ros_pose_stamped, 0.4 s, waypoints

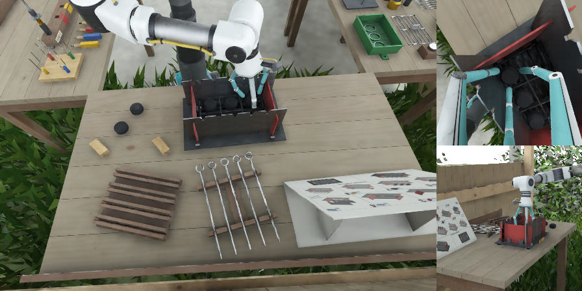R 582 79 79, 2 16 -99, 25 -96 -15, 53, tips 0 -33 199, 29 17 199, -29 17 200. Base. Camera 1012 -189 697, -43 13 -89, 36 93 -4
pose: {position: {x: 0.5821, y: 0.0794, z: 0.0794}, orientation: {x: -0.989, y: -0.125, z: -0.019, w: 0.078}}
gripper: {position: 0.0534}
thumb: {thumb_x: 0.0000, thumb_y: -0.0326, thumb_z: 0.1991}
index: {index_x: 0.0287, index_y: 0.0169, index_z: 0.1994}
middle: {middle_x: -0.0291, middle_y: 0.0166, middle_z: 0.1996}
base: {forward: 0.0000, left: 0.0000, turn_left: 0.000}

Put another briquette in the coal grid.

pose: {position: {x: 0.5772, y: 0.0559, z: 0.1514}, orientation: {x: -0.989, y: -0.124, z: -0.014, w: 0.074}}
gripper: {position: 0.0546}
thumb: {thumb_x: 0.0000, thumb_y: -0.0325, thumb_z: 0.1991}
index: {index_x: 0.0296, index_y: 0.0171, index_z: 0.1995}
middle: {middle_x: -0.0295, middle_y: 0.0167, middle_z: 0.1997}
base: {forward: 0.0002, left: 0.0000, turn_left: 0.000}
